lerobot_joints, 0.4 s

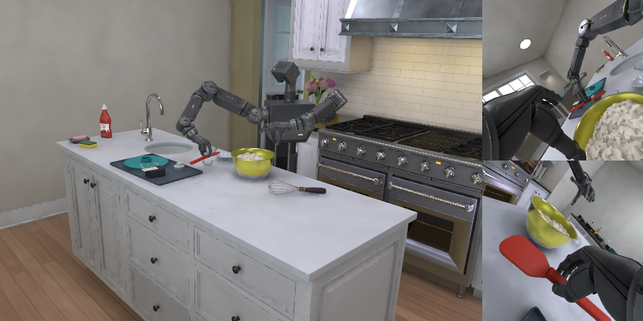R joints 9 122 -50 89 5 63 68, 353 -524 96, 14 15 -98, 60 77 20, 13, tips 13 27 104, 20 52 105, 5 52 105, -8 36 47, -18 35 43. L joints 118 -5 -127 64 36 52 81, 475 -223 218, -17 -56 -81, 23 78 -58, 81, tips 13 11 103, 18 -89 104, 3 -90 105, -10 -89 102, -24 -88 86. Torso joints 702. Base. Camera 2445 -728 711, -94 17 -29, 18 98 2
{"right_j1.pos": 9.2, "right_j2.pos": 121.7, "right_j3.pos": -49.9, "right_j4.pos": 88.7, "right_j5.pos": 4.7, "right_j6.pos": 63.1, "right_j7.pos": 68.5, "right_grip.pos": 16, "right_thumb_x.pos": 12.7, "right_thumb_y.pos": 26.9, "right_thumb_z.pos": 103.8, "right_index_x.pos": 19.7, "right_index_y.pos": 52.3, "right_index_z.pos": 104.9, "right_middle_x.pos": 5.5, "right_middle_y.pos": 52.4, "right_middle_z.pos": 104.7, "right_ring_x.pos": -8.4, "right_ring_y.pos": 35.7, "right_ring_z.pos": 47.2, "right_little_x.pos": -18.0, "right_little_y.pos": 34.9, "right_little_z.pos": 42.7, "left_j1.pos": 118.1, "left_j2.pos": -5.0, "left_j3.pos": -127.1, "left_j4.pos": 64.0, "left_j5.pos": 36.2, "left_j6.pos": 52.1, "left_j7.pos": 80.9, "left_grip.pos": 100, "left_thumb_x.pos": 13.0, "left_thumb_y.pos": 10.7, "left_thumb_z.pos": 103.2, "left_index_x.pos": 18.0, "left_index_y.pos": -88.7, "left_index_z.pos": 104.3, "left_middle_x.pos": 3.5, "left_middle_y.pos": -89.6, "left_middle_z.pos": 105.5, "left_ring_x.pos": -10.4, "left_ring_y.pos": -89.4, "left_ring_z.pos": 102.5, "left_little_x.pos": -23.7, "left_little_y.pos": -87.7, "left_little_z.pos": 85.9, "t1.pos": 702.1, "forward.pos": 0.0, "left.pos": 0.0, "turn_left.pos": 0.0}

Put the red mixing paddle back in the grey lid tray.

{"right_j1.pos": -4.4, "right_j2.pos": 114.5, "right_j3.pos": -42.0, "right_j4.pos": 68.0, "right_j5.pos": 1.5, "right_j6.pos": 60.8, "right_j7.pos": 78.0, "right_grip.pos": 0, "right_thumb_x.pos": 14.6, "right_thumb_y.pos": 45.8, "right_thumb_z.pos": 96.8, "right_index_x.pos": 18.5, "right_index_y.pos": 43.3, "right_index_z.pos": 101.9, "right_middle_x.pos": 4.5, "right_middle_y.pos": 42.4, "right_middle_z.pos": 100.7, "right_ring_x.pos": -8.9, "right_ring_y.pos": 35.3, "right_ring_z.pos": 46.8, "right_little_x.pos": -17.7, "right_little_y.pos": 34.9, "right_little_z.pos": 42.6, "left_j1.pos": 118.0, "left_j2.pos": -4.9, "left_j3.pos": -127.1, "left_j4.pos": 64.0, "left_j5.pos": 36.2, "left_j6.pos": 52.2, "left_j7.pos": 80.9, "left_grip.pos": 100, "left_thumb_x.pos": 12.9, "left_thumb_y.pos": 10.8, "left_thumb_z.pos": 103.5, "left_index_x.pos": 17.9, "left_index_y.pos": -89.0, "left_index_z.pos": 104.8, "left_middle_x.pos": 3.6, "left_middle_y.pos": -89.3, "left_middle_z.pos": 105.3, "left_ring_x.pos": -10.3, "left_ring_y.pos": -89.6, "left_ring_z.pos": 102.4, "left_little_x.pos": -23.0, "left_little_y.pos": -87.0, "left_little_z.pos": 85.7, "t1.pos": 702.0, "forward.pos": 0.0, "left.pos": 0.0, "turn_left.pos": 0.0}
